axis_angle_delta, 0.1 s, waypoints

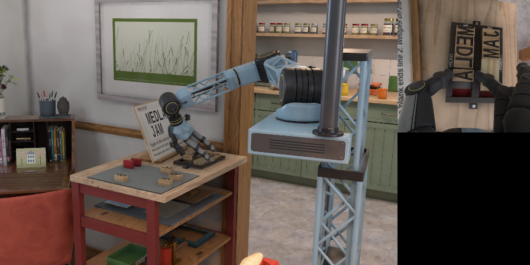R 624 -379 45, -14 -46 -88, -98 16 7, 47, tips 0 -37 176, 30 117 163, 0 33 178, -30 116 164. Base. Camera -229 1670 616, 36 -91 -21, -93 -37 1

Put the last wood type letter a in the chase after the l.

position: 0.2 -0.1 -0.4; rotation: 0.01 -0.99 -0.12 0.5; gripper: 3.2; thumb: 0.0 0.1 0.0; index: 0.0 0.0 0.0; middle: 0.0 -0.3 0.0; ring: 0.0 0.0 0.0
base: 0.0 0.0 0.0
